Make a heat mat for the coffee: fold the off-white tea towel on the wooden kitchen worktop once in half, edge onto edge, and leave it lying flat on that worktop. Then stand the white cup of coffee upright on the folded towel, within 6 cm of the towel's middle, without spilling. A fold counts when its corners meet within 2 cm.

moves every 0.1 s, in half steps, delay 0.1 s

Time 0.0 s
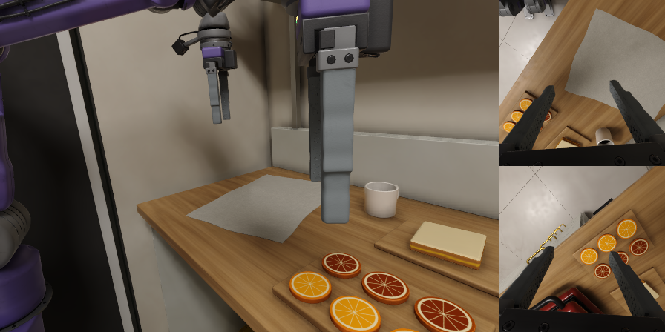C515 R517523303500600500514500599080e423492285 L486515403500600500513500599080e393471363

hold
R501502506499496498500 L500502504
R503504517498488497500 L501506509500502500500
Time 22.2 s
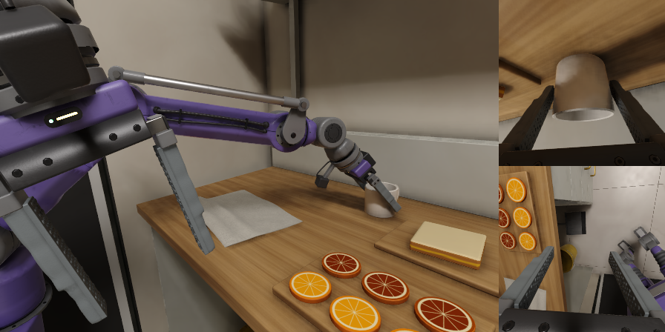C515 R481536297523597512416526453080e364469271 L583572407563577511482500598080e444504376

L500500500500500500460
L500500500500500500490
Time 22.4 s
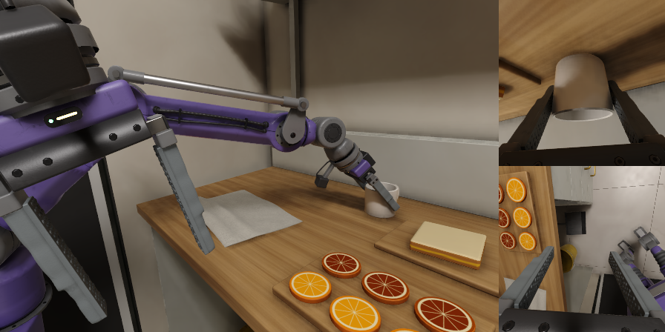C515 R481536297523597512416526453080e364469271 L582572407563577511482500598072e444504376

L500494500500500500490
L500488500500500500490
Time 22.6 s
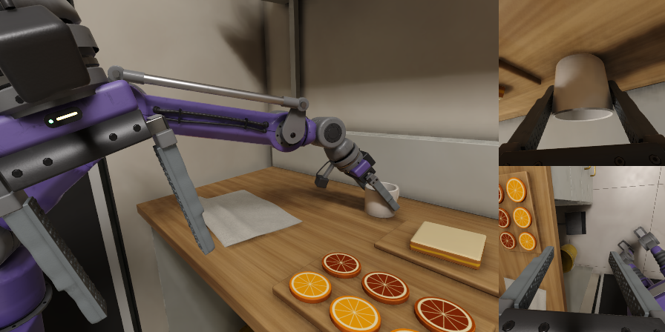C515 R481536297523597512416526453080e364469271 L582572407563577511482500598072e444504376

L497476499
L494470499
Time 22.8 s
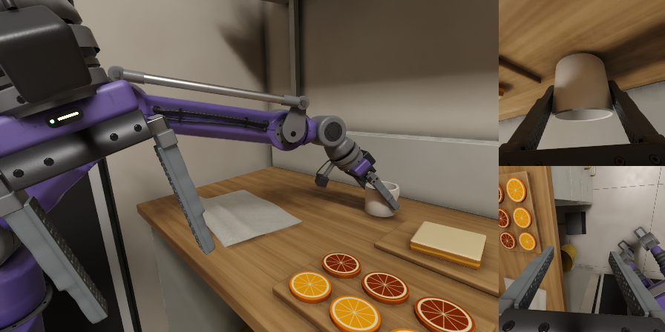C515 R481536297523597512416526453080e364469271 L583571407563577511482500598072e444503376

L492468498
L492470498
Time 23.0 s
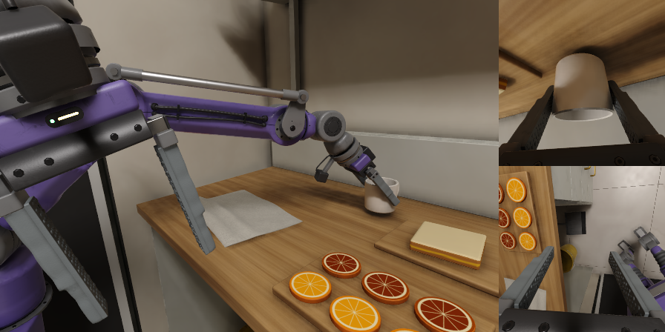C515 R481536297523597512416526453080e364469271 L582568407563577511482500598072e443502376

L494482499
hold
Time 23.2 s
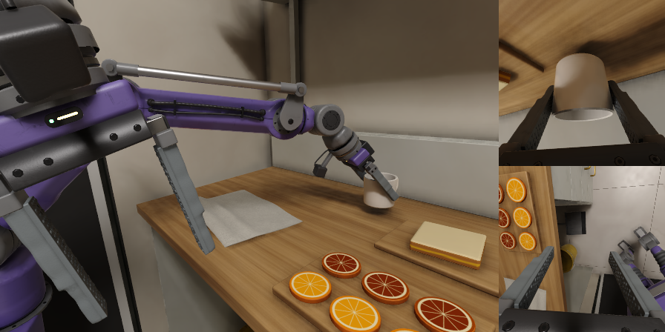C515 R481536297523597512416526453080e364469271 L581565407563577511482500598072e442501375

L500498500
hold
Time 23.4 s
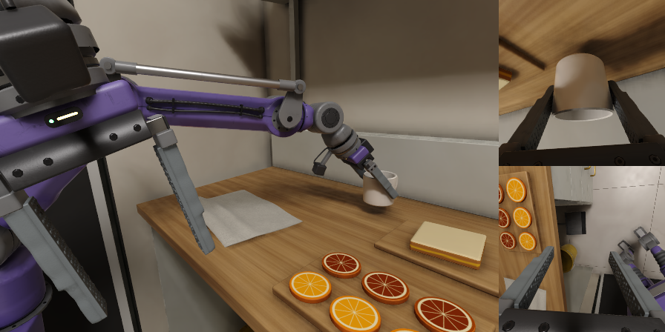C515 R481536297523597512416526453080e364469271 L581564407563577511482500598072e441500375

L498498501
L492496503
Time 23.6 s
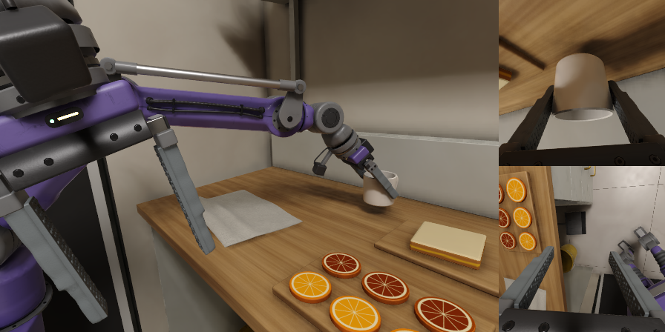C515 R481536297523597512416526453080e364469271 L581564407563577511482500598072e441501375

L483494503
L473492505
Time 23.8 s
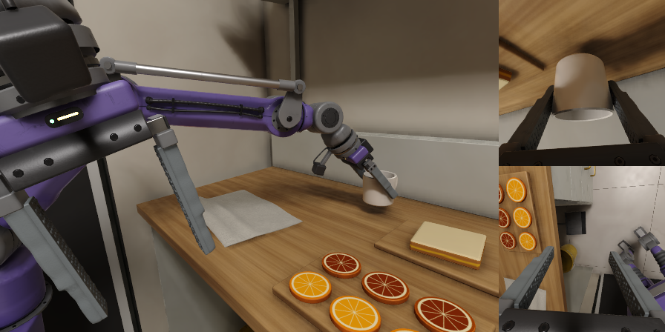C515 R481536297523597512416526453080e364469271 L580564407563577511482500598072e441500375

L460490508
L445490511500502500500
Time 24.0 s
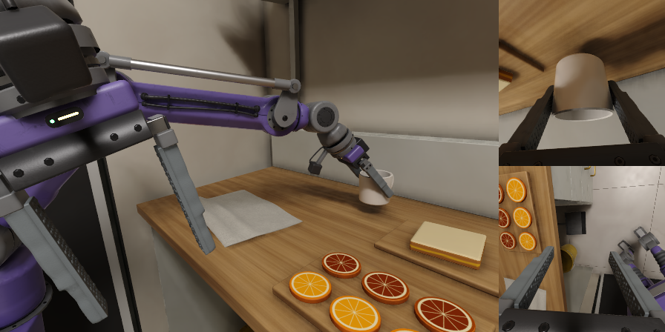C515 R481536297523597512416526453080e364469271 L578563408563577511482500598072e439497375

L433490514
L421490517500504500500
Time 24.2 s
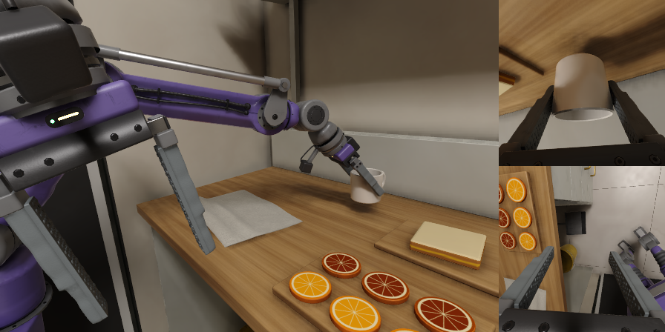C515 R481536297523597512416526453080e364469271 L572562409564576511483500599072e434493375

L413492519500506500500
L408494520501506502500
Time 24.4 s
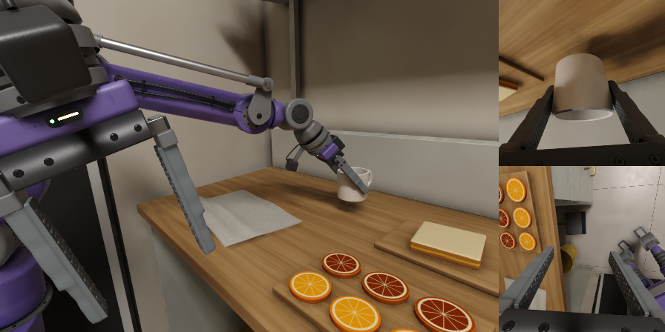C515 R481536297523597512416526453080e364469271 L563561411564576510484500599072e428487374

L406496519501506502500
L406498519500508500500
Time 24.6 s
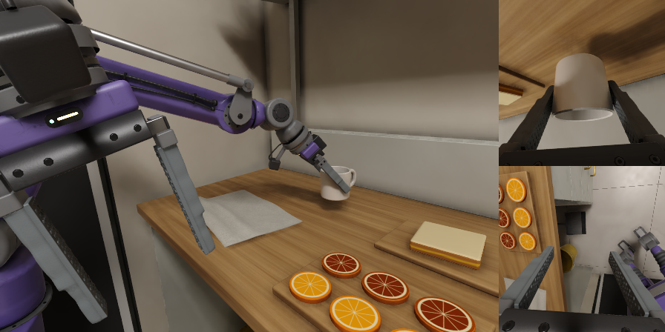C515 R481536297523597512416526453080e364469271 L553561413564576509487500599072e421482373

L407500521500508500500
L405500522498508501500
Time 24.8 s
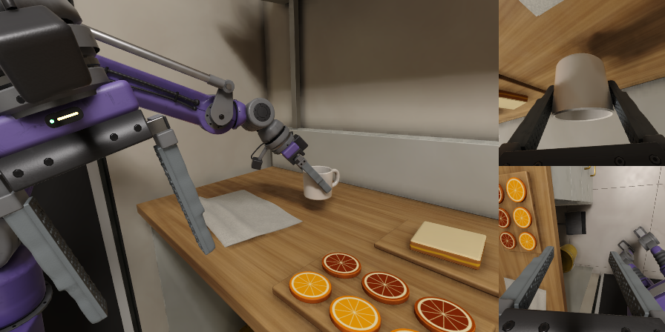C515 R481536297523597512416526453080e364469271 L545561415564576508489500599072e413478372

L406498519500508500500
L408500520500506500500
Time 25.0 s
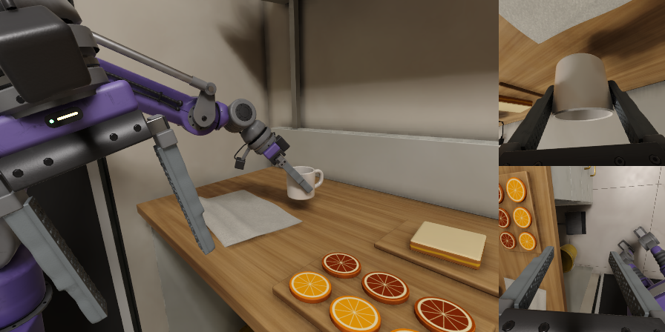C515 R481536297523597512416526453080e364469271 L532561418564576505493500600072e407475371

L413502519501506502500
L419506518501506502500
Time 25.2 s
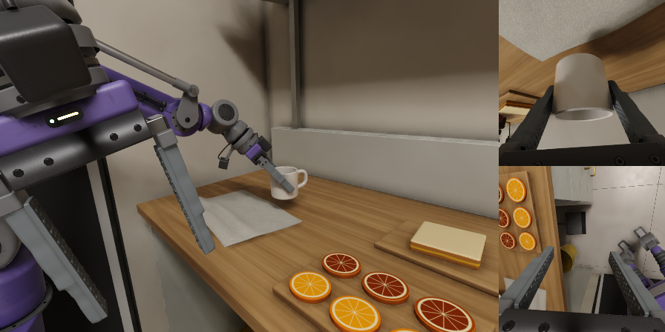C515 R481536297523597512416526453080e364469271 L522561420565576503495500600072e401473369

L427510515500504500500
L437514513500502500500
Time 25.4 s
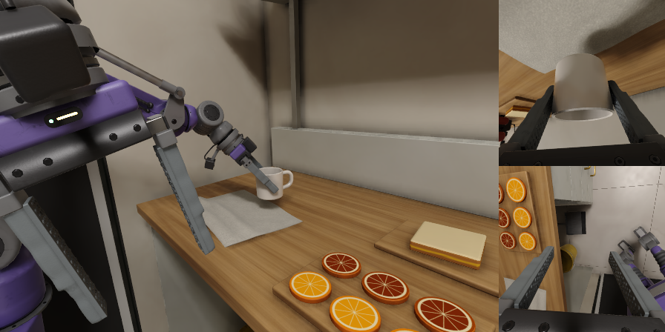C515 R481536297523597512416526453080e364469271 L513562422564577502498500600072e397472367

L445518511500502500500
L459522509
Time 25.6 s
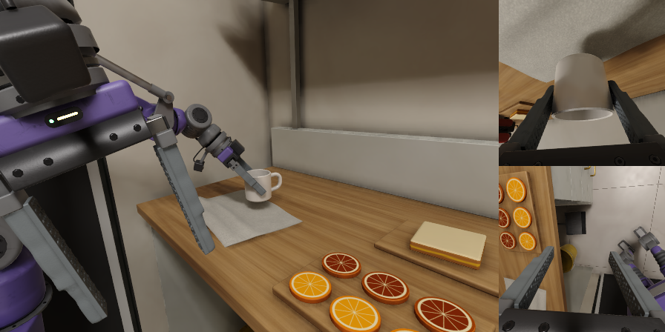C515 R481536297523597512416526453080e364469271 L507563423565576501498500600072e394471365

L469522507
L480520506
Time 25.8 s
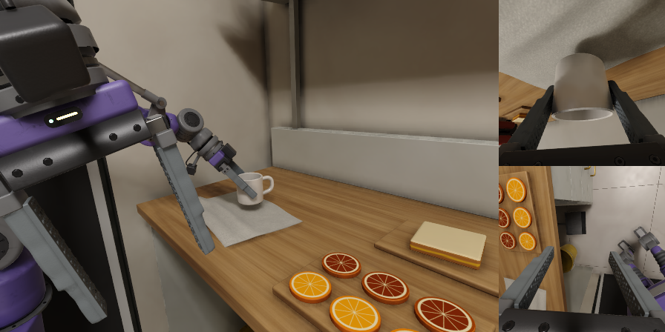C515 R481536297523597512416526453080e364469271 L501566424565576501499500600072e393471365

L485518502
L491514501
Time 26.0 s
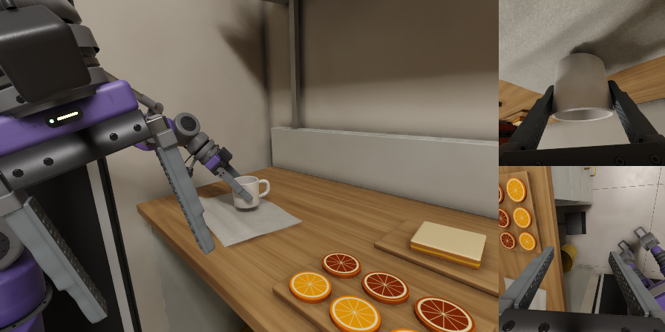C515 R481536297523597512416526453080e364469271 L498568425565576501499500600072e393471365

L496510500
L498508501
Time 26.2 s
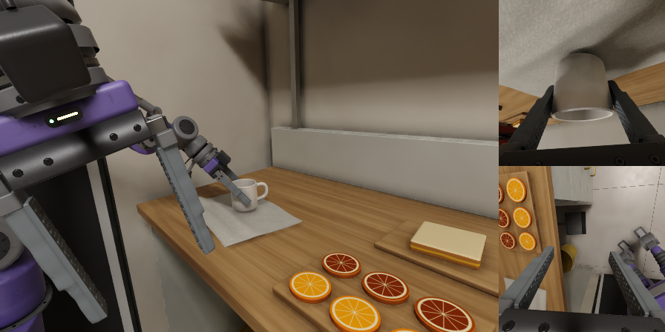C515 R481536297523597512416526453080e364469271 L497570425565576501499500600072e393471365

L500504500
hold
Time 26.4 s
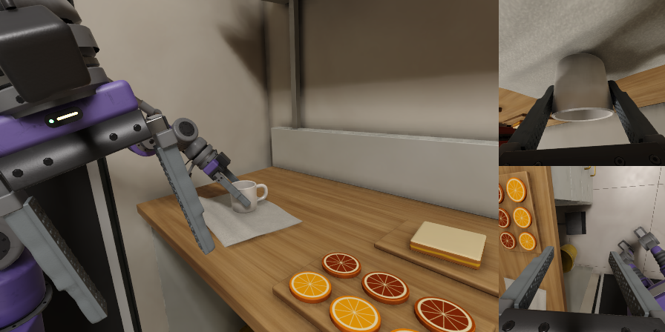C515 R481536297523597512416526453080e364469271 L497571425565576501499500600072e394471366

hold
L500500500500502500510
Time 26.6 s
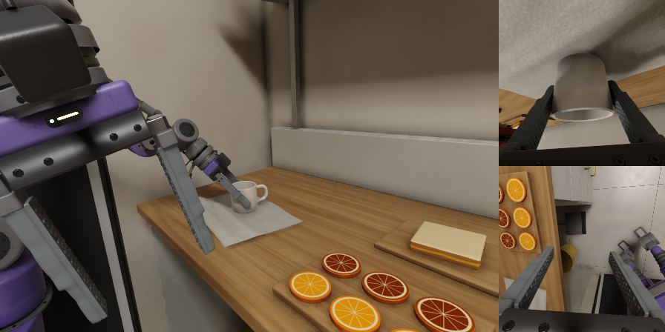C515 R481536297523597512416526453080e364469271 L497571425565576501499500600072e394471366

hold
hold
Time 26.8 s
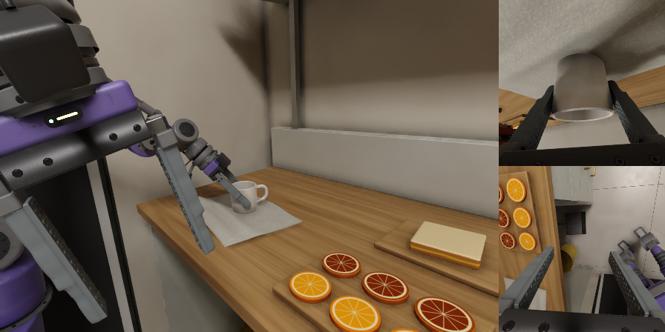C515 R481536297523597512416526453080e364469271 L497571425565576500500500600078e394471366

hold
hold
